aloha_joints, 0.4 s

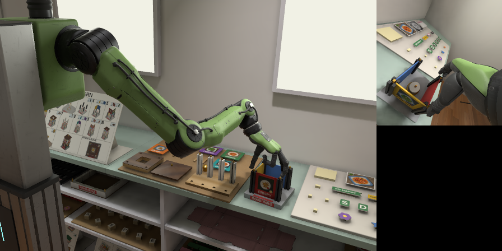R joints 18 40 78 -94 75, 460 -552 128, -7 -2 -100, 2 -100 2, 95, tips 15 -8 124, 24 102 125, 6 102 125, -10 40 65. Torso joints 741. Base. Camera -599 -850 685, 81 47 -35, 51 -86 1
[0.309, 0.695, 1.355, -1.637, 1.312, 0.99, 0.015, -0.008, 0.124, 0.024, 0.102, 0.125, 0.006, 0.102, 0.125, -0.010, 0.040, 0.065, 0.741, 0.000, 0.000, 0.000]

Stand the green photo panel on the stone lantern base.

[0.343, 0.725, 1.422, -1.745, 1.285, 0.99, 0.015, -0.008, 0.124, 0.024, 0.102, 0.125, 0.006, 0.102, 0.125, -0.010, 0.040, 0.066, 0.741, 0.000, 0.000, 0.000]
